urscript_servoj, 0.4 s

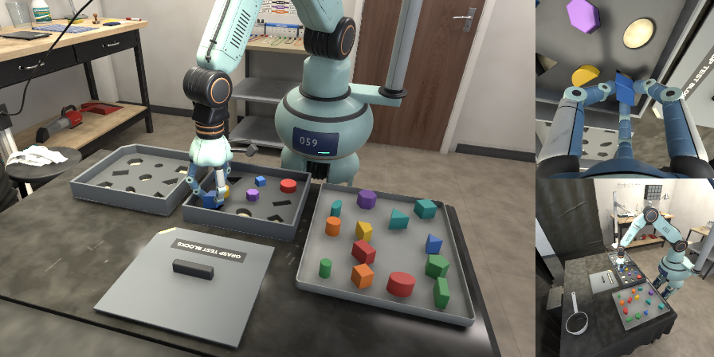R joints 19 37 103 6 31 -11, 454 -169 820, 2 0 -100, 97 -23 2, 25, tips 0 -21 146, 18 11 147, -17 10 146. Torso joints 265. Base. Camera 1091 143 1280, -83 -23 -51, -29 96 3
servoj([0.3382, 0.6526, 1.7954, 0.1008, 0.5402, -0.1895])
rq_move(209)
set_thumb([0.000, -0.021, 0.146])
set_index([0.018, 0.011, 0.147])
set_middle([-0.017, 0.010, 0.146])
set_torso([0.265])
set_base([0.000, 0.000, 0.0000])

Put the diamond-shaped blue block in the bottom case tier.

servoj([0.3406, 0.6660, 1.7886, 0.1106, 0.5402, -0.1828])
rq_move(235)
set_thumb([0.000, -0.012, 0.142])
set_index([0.006, 0.003, 0.140])
set_middle([-0.006, 0.006, 0.141])
